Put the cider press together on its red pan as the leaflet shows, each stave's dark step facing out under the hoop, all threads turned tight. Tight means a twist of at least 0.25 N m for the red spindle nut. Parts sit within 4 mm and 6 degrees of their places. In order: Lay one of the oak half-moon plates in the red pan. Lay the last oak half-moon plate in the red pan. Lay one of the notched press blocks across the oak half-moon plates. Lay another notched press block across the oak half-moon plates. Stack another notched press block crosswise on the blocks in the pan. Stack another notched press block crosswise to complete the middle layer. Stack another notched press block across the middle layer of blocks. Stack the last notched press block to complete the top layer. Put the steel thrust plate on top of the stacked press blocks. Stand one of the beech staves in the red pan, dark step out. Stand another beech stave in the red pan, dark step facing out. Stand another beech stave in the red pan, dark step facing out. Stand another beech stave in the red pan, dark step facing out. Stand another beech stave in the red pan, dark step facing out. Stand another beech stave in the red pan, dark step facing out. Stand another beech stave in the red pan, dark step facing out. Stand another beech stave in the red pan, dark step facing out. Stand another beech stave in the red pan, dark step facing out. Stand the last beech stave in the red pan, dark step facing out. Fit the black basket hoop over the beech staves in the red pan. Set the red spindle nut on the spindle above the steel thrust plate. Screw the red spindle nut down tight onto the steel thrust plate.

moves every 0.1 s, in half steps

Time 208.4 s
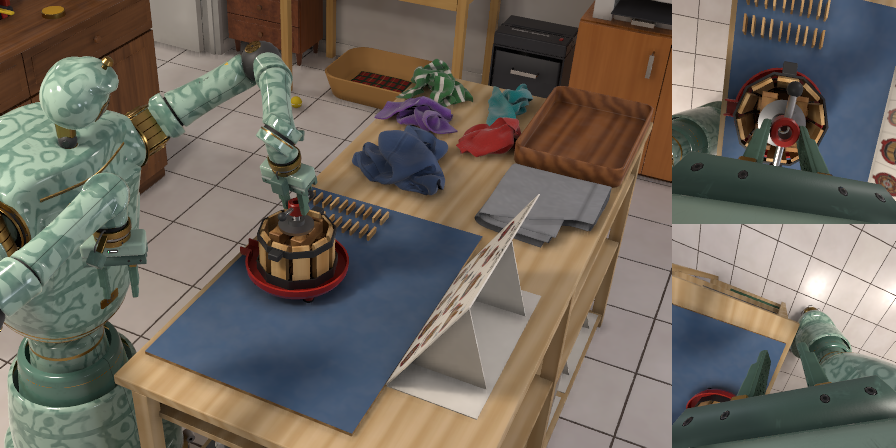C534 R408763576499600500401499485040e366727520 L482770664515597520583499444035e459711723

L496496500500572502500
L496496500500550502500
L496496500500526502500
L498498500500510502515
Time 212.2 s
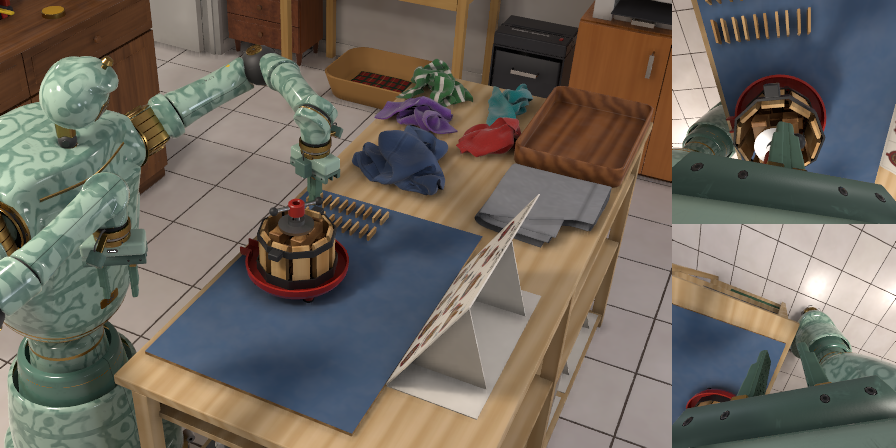C534 R408762576500600500401499485040e366727520 L493772672499600500573501431000e457720737

L533500402500492498500
L491500399500492498500
L454500409500492498500
L424500437498492498500
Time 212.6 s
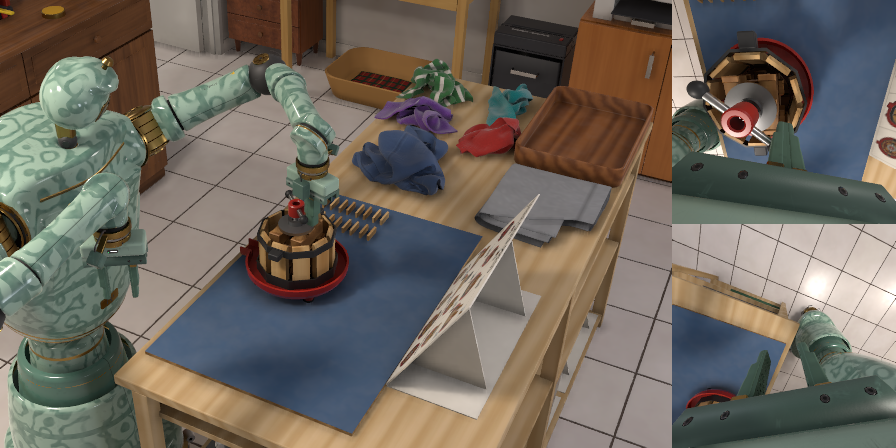C534 R408763576499600500401499485040e367727520 L489772652499600501577501436000e463717720

L404500469498494498500
L401498511498492500500
L411498546498492502500
L436500578498492502500
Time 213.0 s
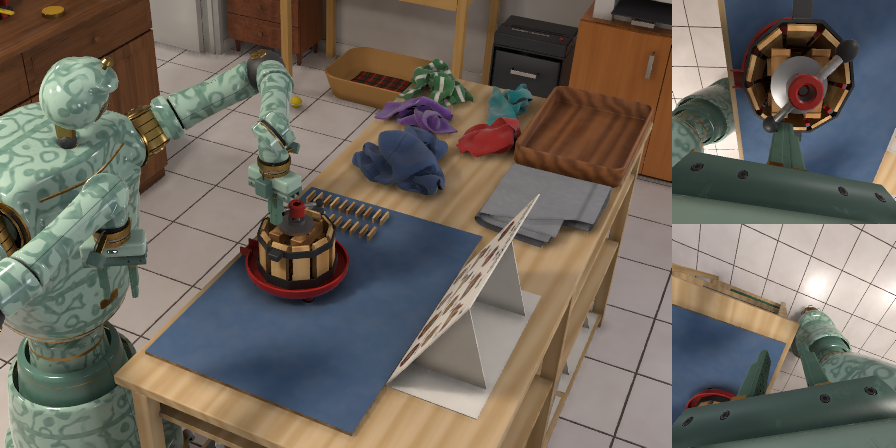C534 R408763576499600500401499485040e366727520 L470773657500600500580500440000e461718726

L467500596500492502500
L509500599502492502500
L544500591502492502500e463516566
L576500563502492502500
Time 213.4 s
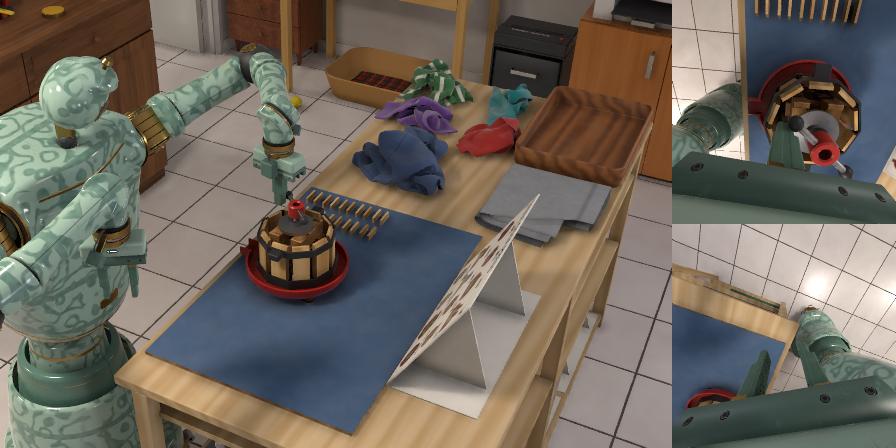C534 R408763576500600500401500485040e366727520 L474773676500600499583500445000e453722744

L594502531502492500500
L599502491502492498500
L589502456502492498500
L561502424502492498500
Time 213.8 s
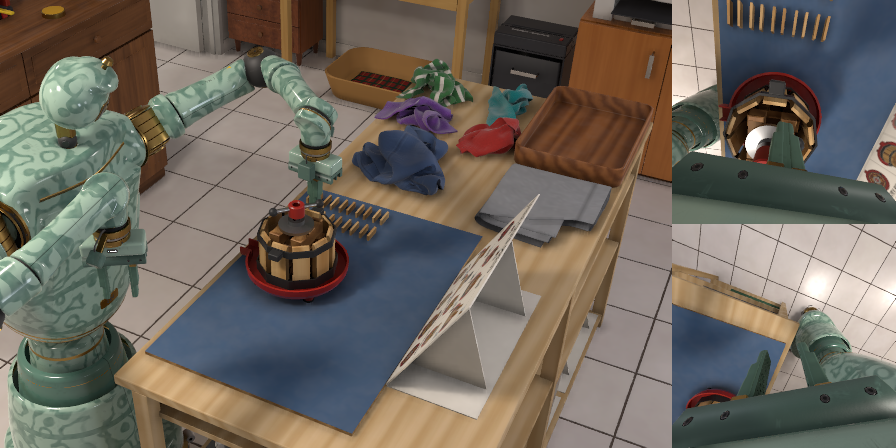C534 R408763576500600500401499485040e366727520 L493773671499600500587501450000e458721737

L531502406500492498500
L491500401498492498500
L454500411498494498500
L422498438498494498500e504488472
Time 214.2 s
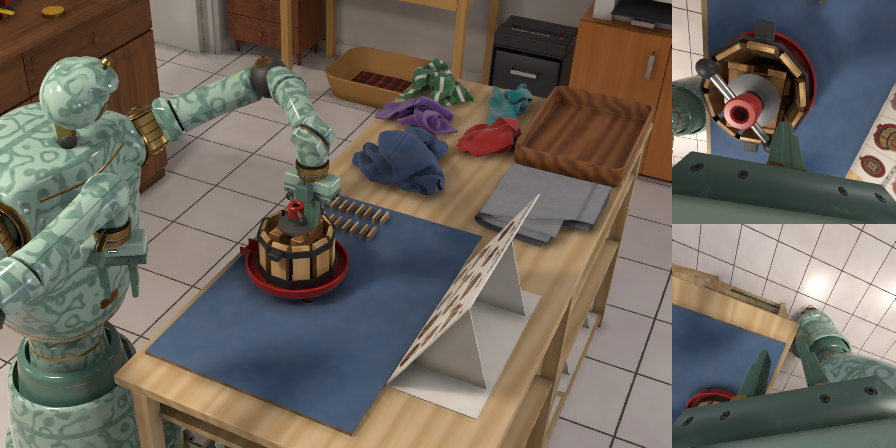C534 R408763576499600500401499485040e367727520 L489774652499600500589501455000e464720721

L402498469498492500500
L399498513498492500500
L410500550500492500500
L438498580500492502500
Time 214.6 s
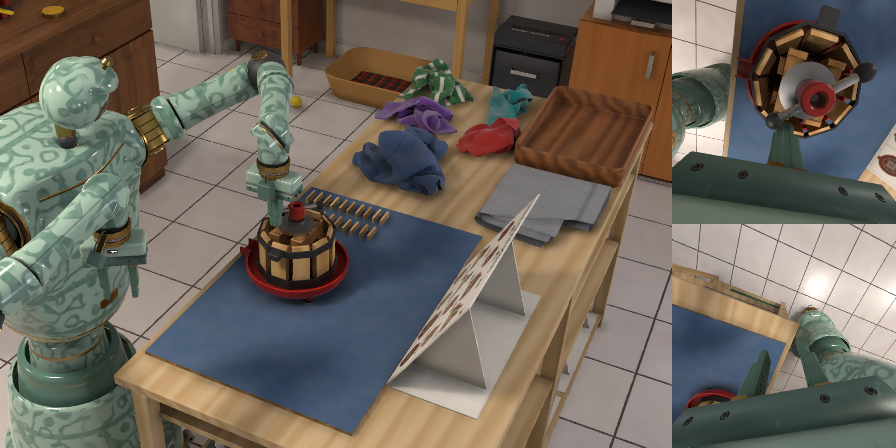C534 R408763576499600500401499485040e366727520 L470774657501600500592499460000e462719726

L469498596500492502500
L511500599500492502500
L546502591502492502500
L578502564502492502500
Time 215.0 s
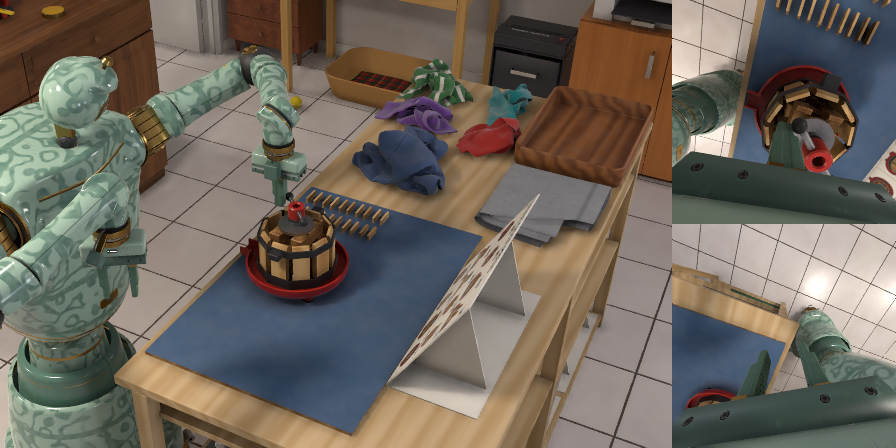C534 R408762576500600500401500485040e366727520 L474774676500600499594500466000e454724744

L596502531502492500500
L599502489502492500500
L587500454502492500500
L564500422502492498500e540480413
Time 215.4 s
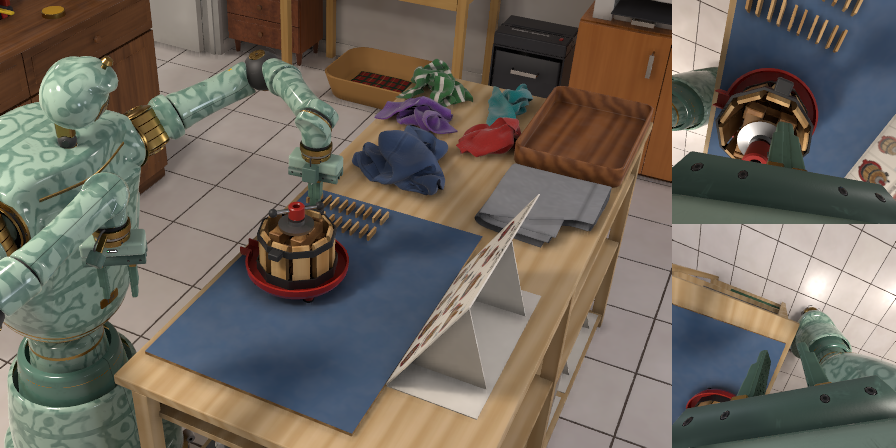C534 R408763576500600500401499485040e366727520 L494774671498600500596502471000e458723737

L529502406500492496500e534482412
L487500401498492496500
L452500410498492498500
L420500438498494500500
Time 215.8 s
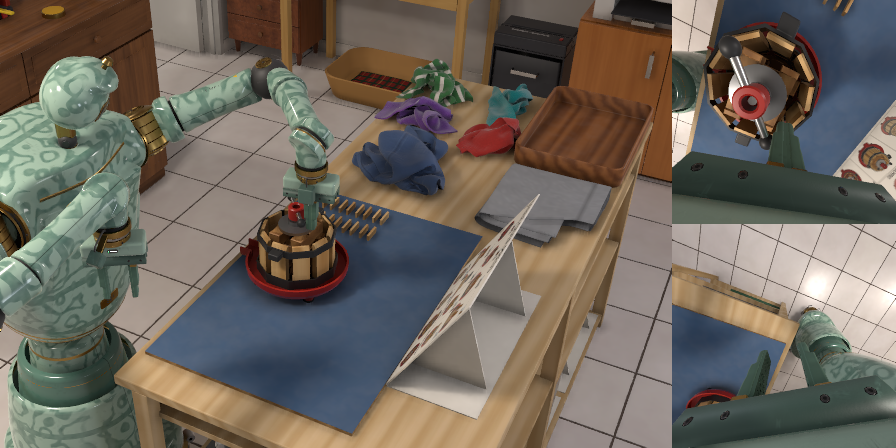C534 R408763576499600500401499485040e367727520 L489775652500600500597500477000e464720721

L404500473498494500500
L403498515500492500500
L412498550500492500500
L438498580500492502500
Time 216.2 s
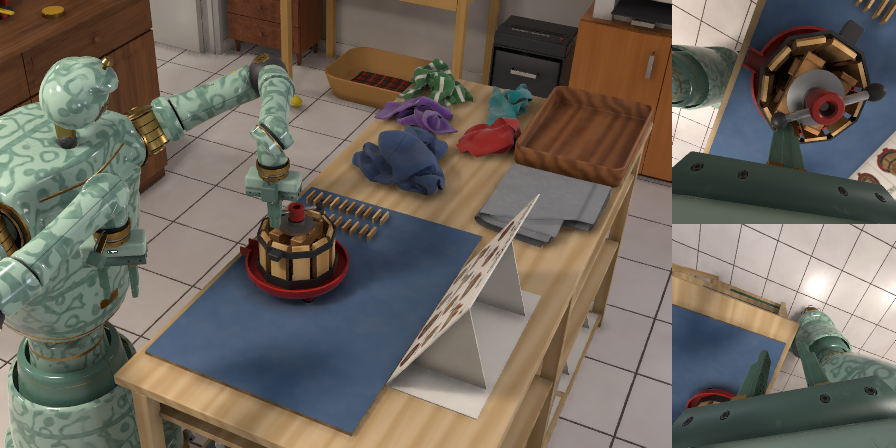C534 R408763576499600500401499485040e366727520 L470775657501600500598499482000e462721727

L471498598500492502500
L503500594500492502500
L529500578500494502500
L536500553502496502500
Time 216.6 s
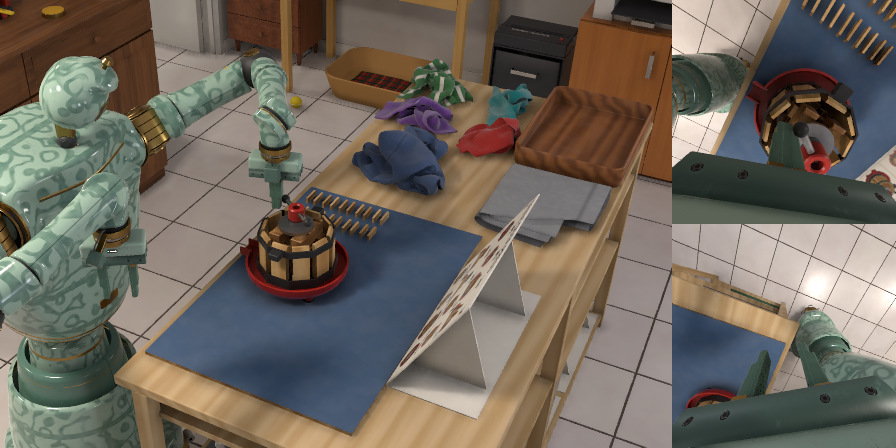C534 R408762576499600500401500485040e366727520 L472775675500600499599500488000e455725744

L534498532
L519482515502498500500
L504462502e494476498
L499452492
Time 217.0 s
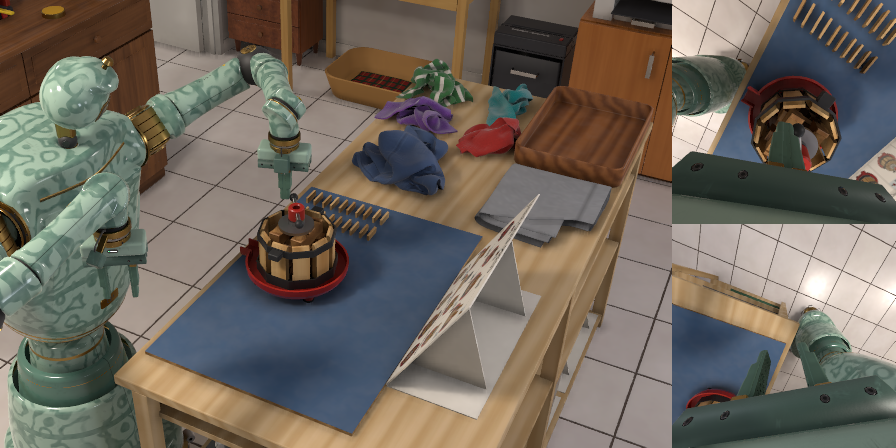C534 R408762576499600500401499485040e366727520 L475770677500600500599500489000e453724746

L501454482500500500540
L519474463500500500540
L532494446500500500540
L532504444
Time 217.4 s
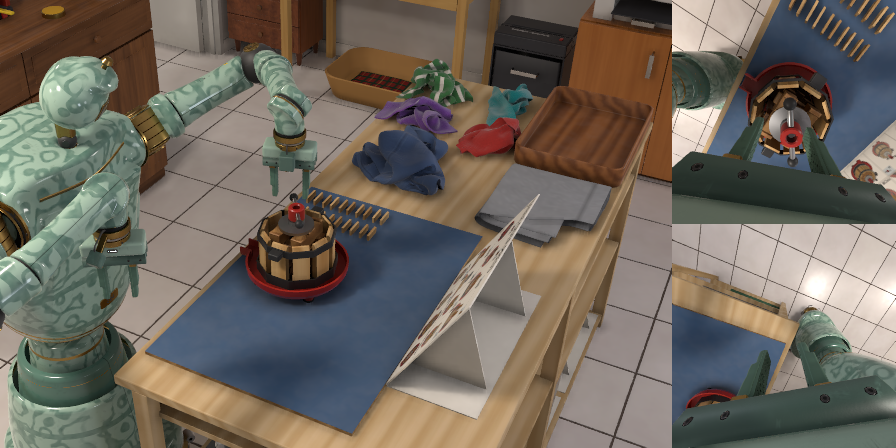C534 R408763576499600500401499485040e366727520 L479765668499600500599501489055e456719738

L525504456
L512502477
L502500494
hold
hold
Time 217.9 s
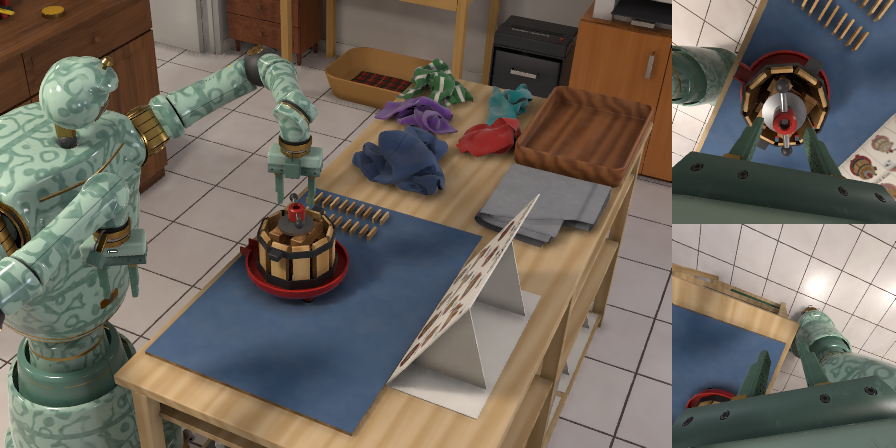C534 R408763576499600500401499485040e366727520 L482766664499600500599501489055e459718732

hold
L500502500500504500500
L500504500
L500506500500496500500
L500508500500486498500
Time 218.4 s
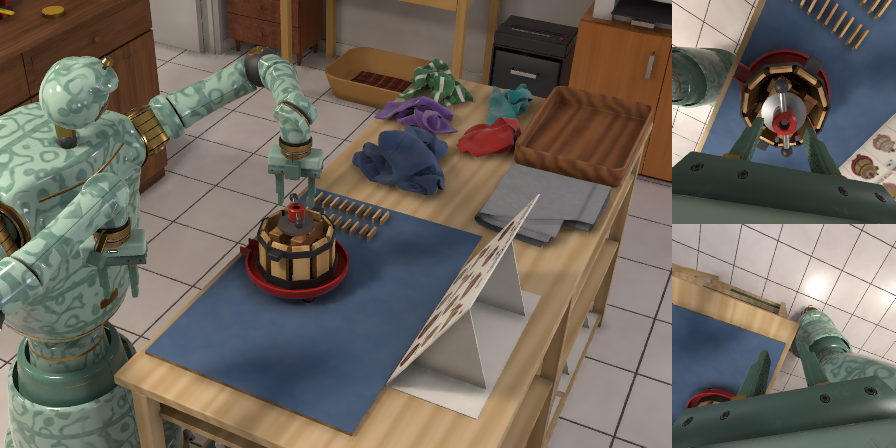C534 R408763576499600500401499485040e366727520 L482767664499600500599501488055e459719732

L500516500500484498500
L500524500500488500500
L500528502
L498526502500498500500
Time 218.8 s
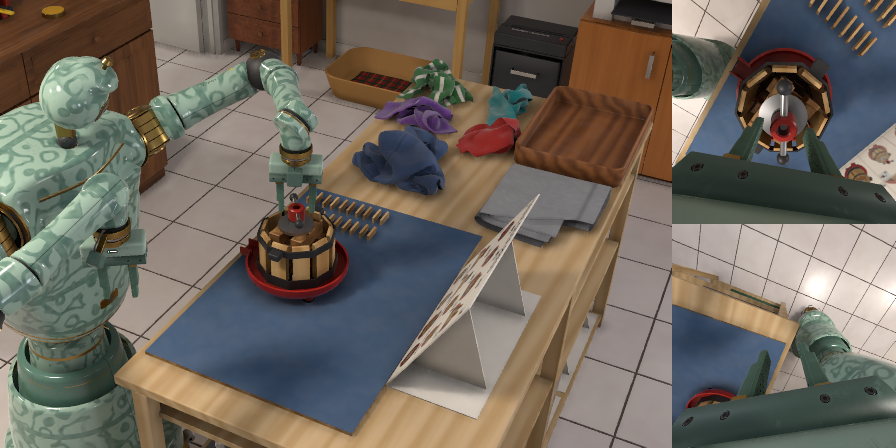C534 R408763576499600500401499485040e366727520 L482771664500600500600500497055e460721733

L498516500
L498504500500500500460
L500500500500500500460
L500500500500500500460
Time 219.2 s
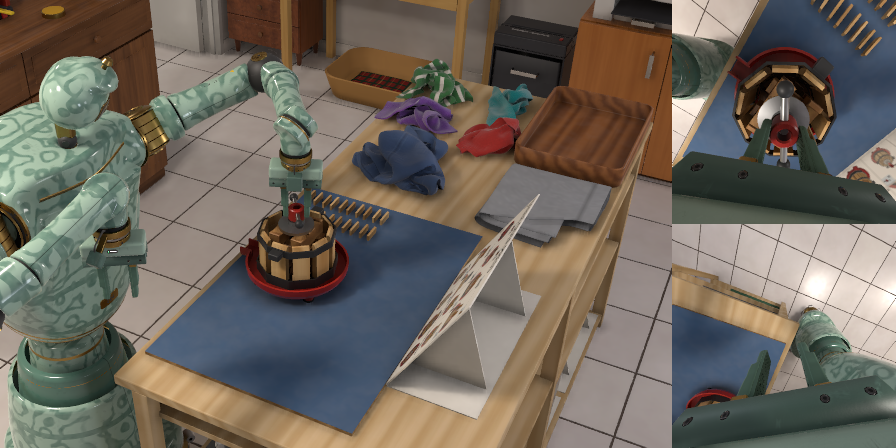C534 R408763576499600500401499485040e366727520 L482774664500600500600500498035e460723733

L500500500500500500490
L500500500500504500490
L500500500500522500490
L500500500500546500500
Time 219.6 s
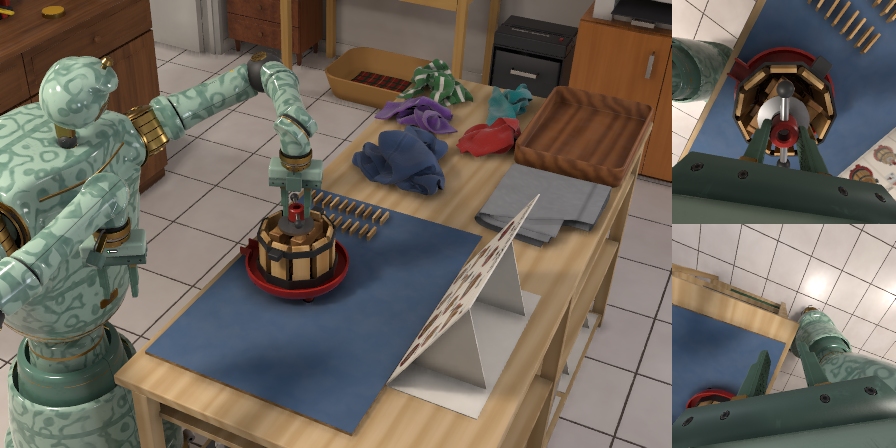C534 R408763576499600500401499485040e366727520 L482774664500600500600500491035e460722733

L500500500500576500500
L500500502500598502500
L500500502500606502500e496488500
L500500500500610502500
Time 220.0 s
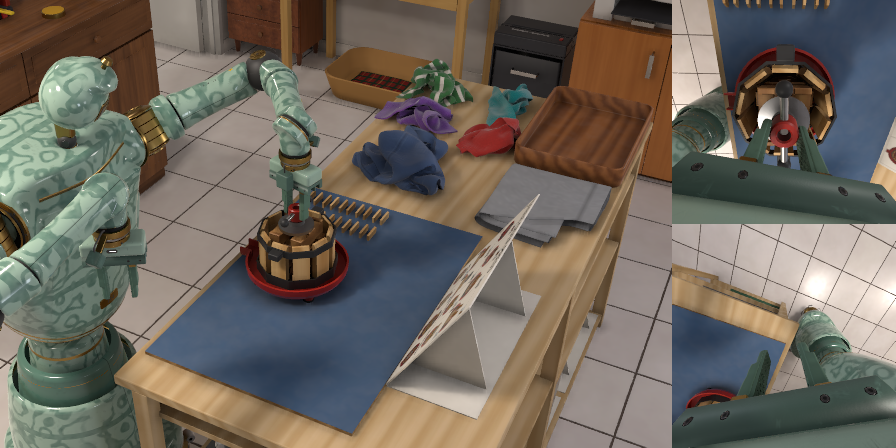C534 R408762576500600500401500485040e366727520 L482774664500600500573500431035e460721733

L502500500500610502500
L502500500500610502500
L502500500502610502500
L500500500502610502490
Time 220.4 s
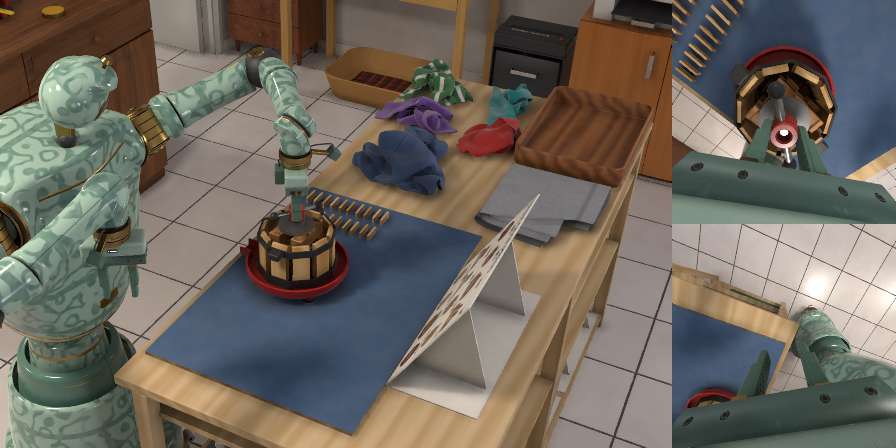C534 R408763576499600500401499485040e366727520 L482774664500600500499500400033e459720733

L500500500502610502490e496486496
L500500500502610500490
L500500500502610500500
L500500498502606500500
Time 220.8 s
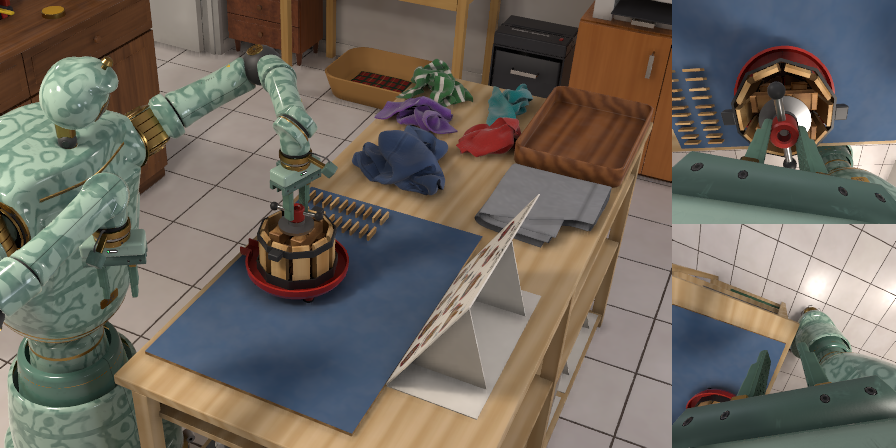C534 R408762576499600500401499485040e366727520 L482774664500600500426500432033e458718733

L500500498502586500500
L500500498502566500500
L500500498502556500500
L500500498502554500500
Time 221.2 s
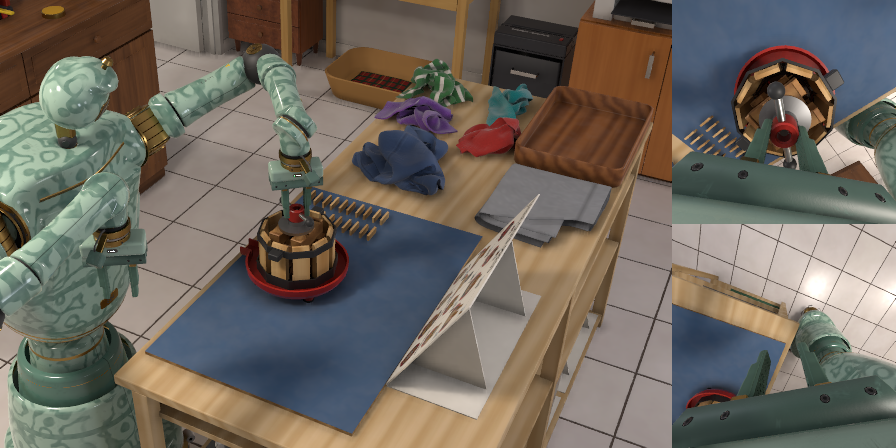C534 R408762576500600500401499485040e366727520 L482774664500600500402500481033e458717732

L500500498500552500500
L500500498500552500500
L500500498500554502500e498490494
L500500498500554502500
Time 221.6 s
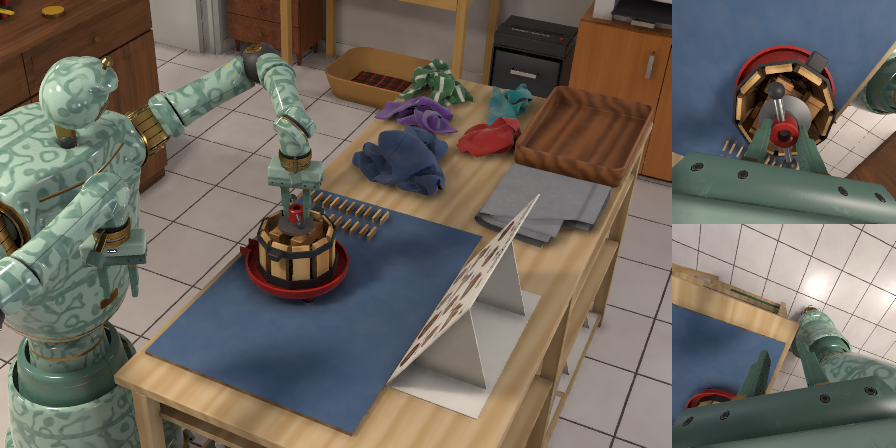C534 R408762576499600500401499485040e366727520 L482774664501600500402501520033e458716732

L500500498500554502500
L500500498500552502500
L500500498500554502500
L500500498500554502500
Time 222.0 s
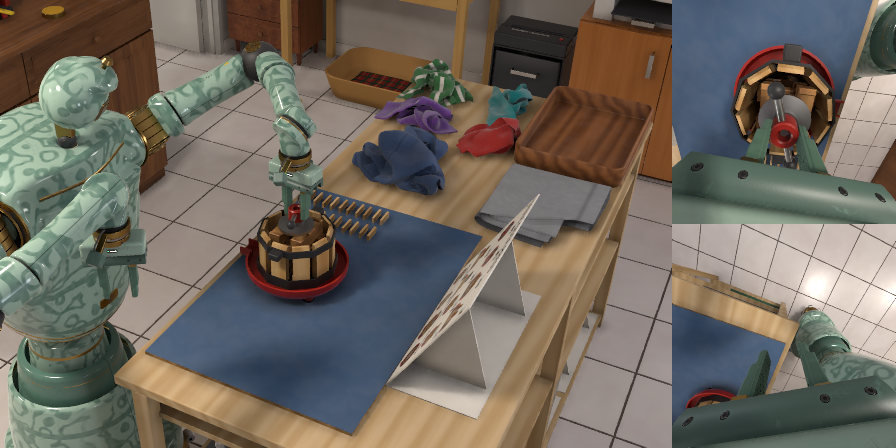C534 R408762576499600500401499485040e366727520 L482774664501600500417501556033e458715732

L500500498500556502500
L500500500500556502500
L500500500500480500500
L500500500500458500490
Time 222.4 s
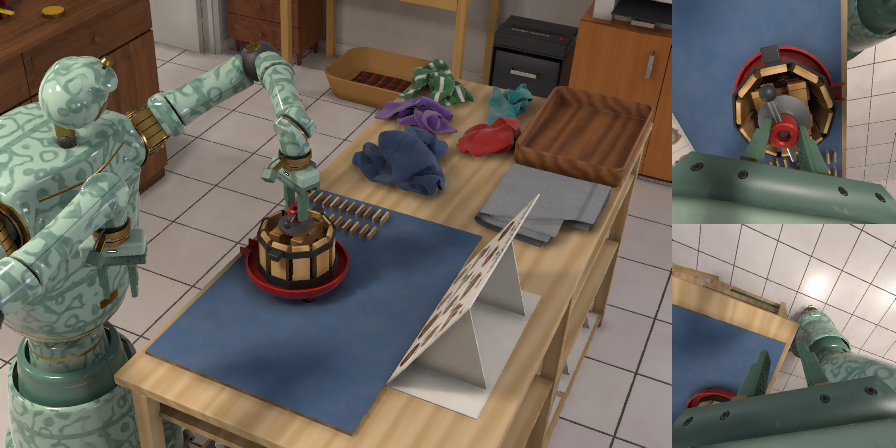C534 R408762576500600500401500485040e366727520 L482774664501600499428501569034e458716732

L500500500500482500490
L500498500500500500490
L500498500500500500490
L500498500500500500523
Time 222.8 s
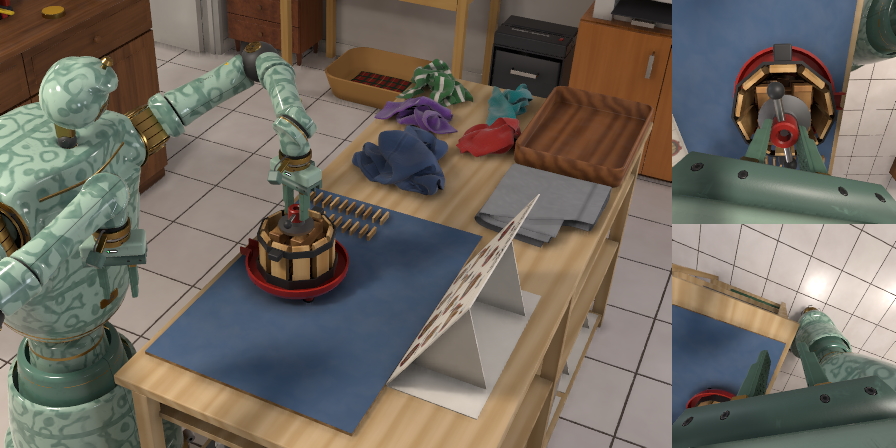C534 R408763576499600500401499485040e366727520 L482774664501600499423501564033e458716732

hold
L498500500
hold
L498490500
L498474500
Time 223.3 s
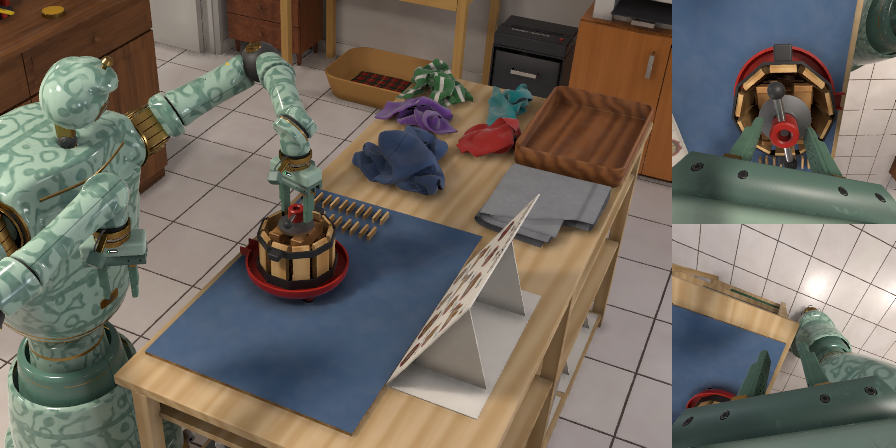C534 R408763576499600500401499485040e366727520 L482774664501600499423501564056e458715732

L500466500
L500470500
L500470506500498500500
L497464514500494500500
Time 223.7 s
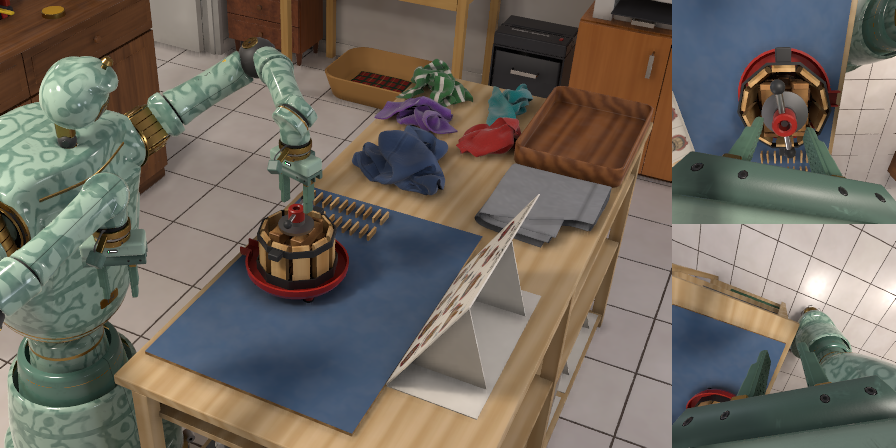C534 R408763576499600500401499485040e366727520 L482767664501600499423501564056e456713732

L491464537500484500500
L485474569502468500500e474516558
L481490597502456500500e468544582
L478506615500450500500e460564591
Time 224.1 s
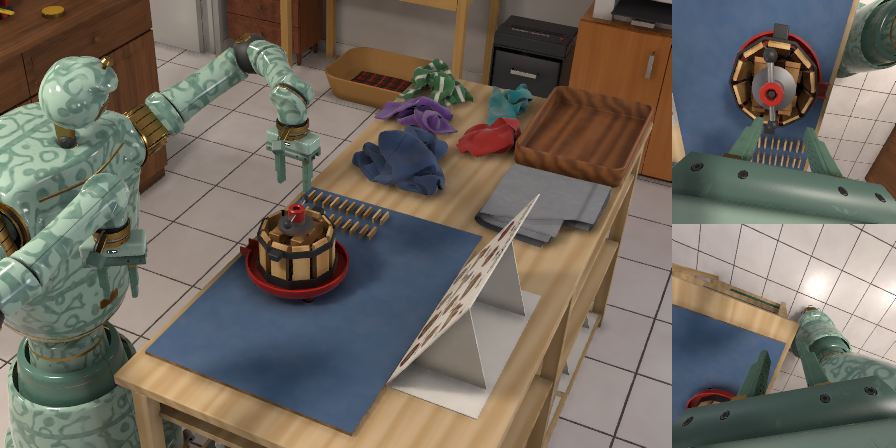C534 R408763576499600500401500485040e366727520 L480762678501600500411501546056e451716744

L476518621502448500500e452576591
L476524621502446502500e446586584
L476524619502446502500e441586572
L476526621502446500500
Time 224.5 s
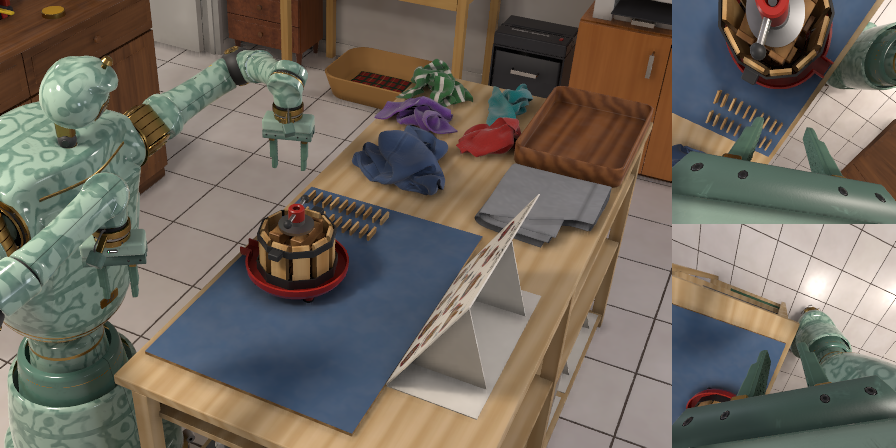C534 R408763576500600500401500485040e366727520 L475766703500600499400500509056e439734762

L476528621502444500500
Re500500498 L476526619504446502500e427570543
L476526617504448502500e421548539
L476524613504450500500e417524534
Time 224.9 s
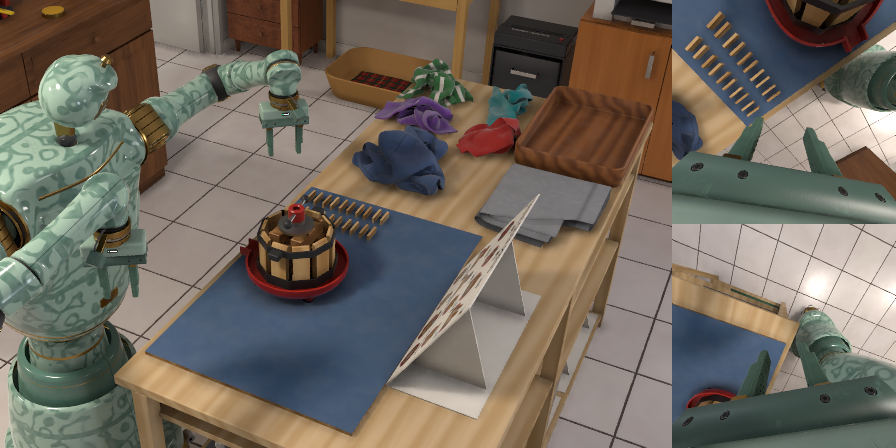C534 R408762576500600500401500485040e366727520 L470772729500600499405500469056e422750772

L481520595504458500500e430510525
L487514569504468500500e449498516
Re498494500 L493508540502482500500e469494508
L495502518502492500500
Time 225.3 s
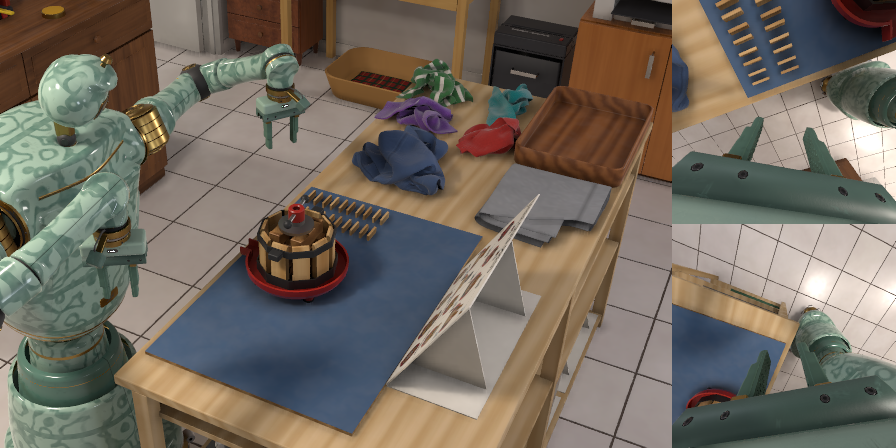C534 R408762576500600500401500485040e366727520 L467775744500600499415500448056e411751776

hold
hold
hold
hold
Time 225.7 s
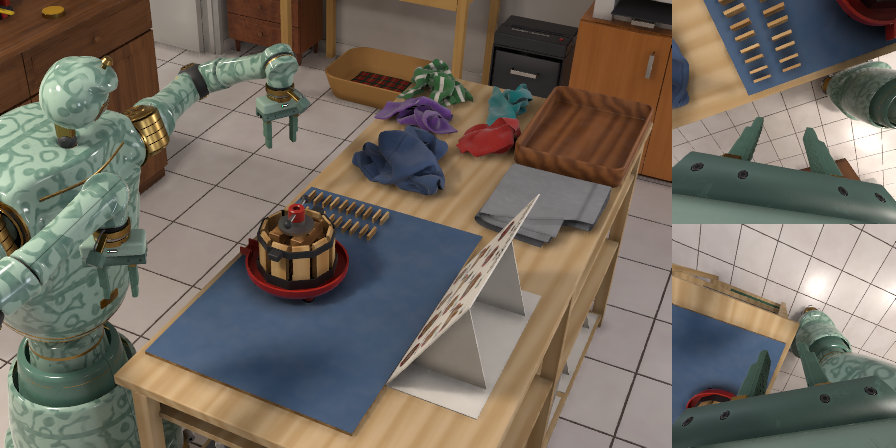C534 R408762576500600500401500485040e366726520 L467775744500600500415500447056e410751776

L500500500
hold
hold
hold
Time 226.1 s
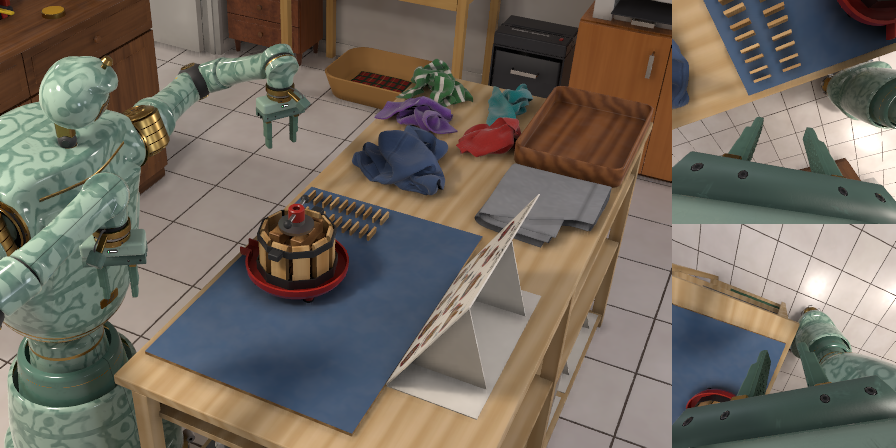C534 R408762576499600500401499485040e366726520 L467775744500600500415500447056e410751776

hold
hold
hold
hold
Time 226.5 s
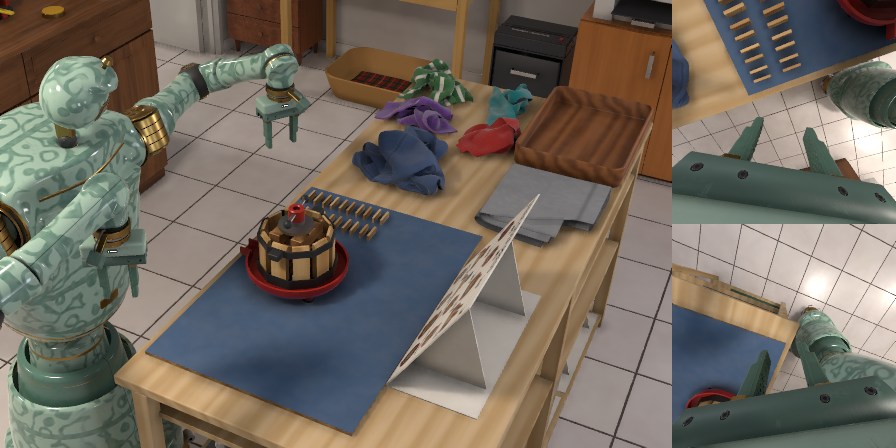C534 R408763576499600500401499485040e366726520 L467775744500600500415500447056e410751776

done
